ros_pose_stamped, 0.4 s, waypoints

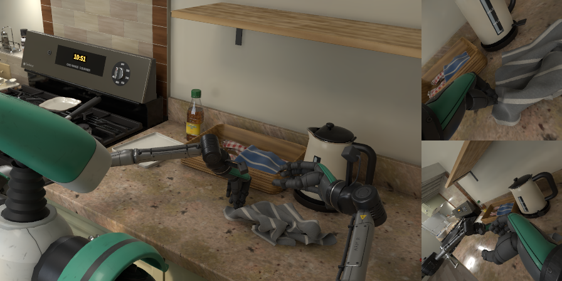R 530 -270 1147, -18 95 -26, 98 18 -1, 50, tips 15 14 125, 21 79 126, 4 79 126, -12 80 122, -28 81 109. L 670 -89 930, -5 -5 -100, -97 23 4, 0, tips 15 -42 126, 21 -51 126, 4 -49 126, -13 -47 122, -27 -49 109. Base. Camera -314 -604 1638, 77 48 -42, 55 -84 4
right_pose: {position: {x: 0.5297, y: -0.2702, z: 1.1471}, orientation: {x: -0.510, y: -0.607, z: -0.388, w: 0.470}}
right_gripper: {position: 0.0497}
right_thumb: {thumb_x: 0.0150, thumb_y: 0.0145, thumb_z: 0.1245}
right_index: {index_x: 0.0213, index_y: 0.0793, index_z: 0.1257}
right_middle: {middle_x: 0.0040, middle_y: 0.0791, middle_z: 0.1256}
right_ring: {ring_x: -0.0125, ring_y: 0.0796, ring_z: 0.1216}
right_little: {little_x: -0.0280, little_y: 0.0815, little_z: 0.1092}
left_pose: {position: {x: 0.6705, y: -0.0893, z: 0.9299}, orientation: {x: 0.622, y: -0.782, z: 0.003, w: 0.034}}
left_gripper: {position: 0.0000}
left_thumb: {thumb_x: 0.0147, thumb_y: -0.0419, thumb_z: 0.1259}
left_index: {index_x: 0.0213, index_y: -0.0510, index_z: 0.1257}
left_middle: {middle_x: 0.0042, middle_y: -0.0494, middle_z: 0.1260}
left_ring: {ring_x: -0.0128, ring_y: -0.0470, ring_z: 0.1217}
left_little: {little_x: -0.0274, little_y: -0.0489, little_z: 0.1095}
base: {forward: 0.0000, left: 0.0000, turn_left: 0.000}

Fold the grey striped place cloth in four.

right_pose: {position: {x: 0.5307, y: -0.2703, z: 1.1466}, orientation: {x: -0.510, y: -0.607, z: -0.388, w: 0.470}}
right_gripper: {position: 0.0499}
right_thumb: {thumb_x: 0.0149, thumb_y: 0.0142, thumb_z: 0.1245}
right_index: {index_x: 0.0213, index_y: 0.0795, index_z: 0.1258}
right_middle: {middle_x: 0.0041, middle_y: 0.0792, middle_z: 0.1255}
right_ring: {ring_x: -0.0124, ring_y: 0.0798, ring_z: 0.1216}
right_little: {little_x: -0.0280, little_y: 0.0817, little_z: 0.1092}
left_pose: {position: {x: 0.6704, y: -0.0897, z: 0.9486}, orientation: {x: 0.621, y: -0.783, z: -0.001, w: 0.035}}
left_gripper: {position: 0.0005}
left_thumb: {thumb_x: 0.0176, thumb_y: -0.0675, thumb_z: 0.1155}
left_index: {index_x: 0.0195, index_y: -0.0359, index_z: 0.1199}
left_middle: {middle_x: 0.0042, middle_y: -0.0434, middle_z: 0.1230}
left_ring: {ring_x: -0.0128, ring_y: -0.0474, ring_z: 0.1217}
left_little: {little_x: -0.0274, little_y: -0.0488, little_z: 0.1095}
base: {forward: -0.0001, left: 0.0000, turn_left: 0.000}
